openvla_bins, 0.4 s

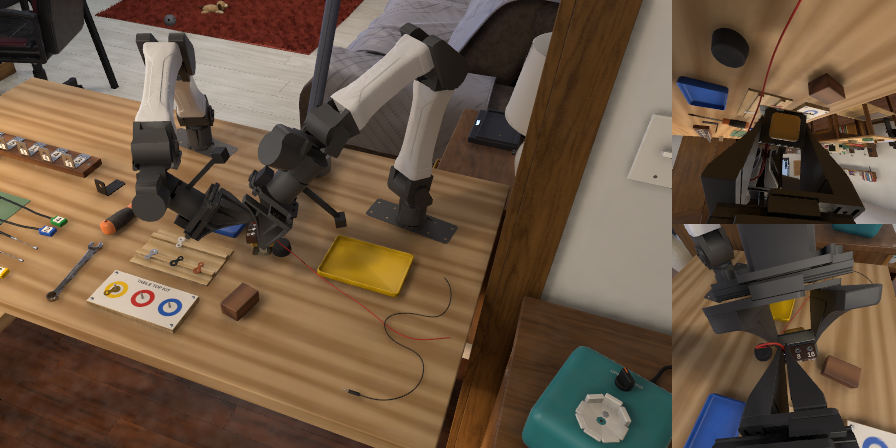R -161 -15 1139, 80 50 31, -1 54 -84, 5. L -131 24 1144, -67 62 41, -2 54 -84, 51. Camera 859, 2 -76 -65

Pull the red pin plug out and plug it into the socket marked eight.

133 105 112 112 136 111 0 143 140 145 137 141 109 139
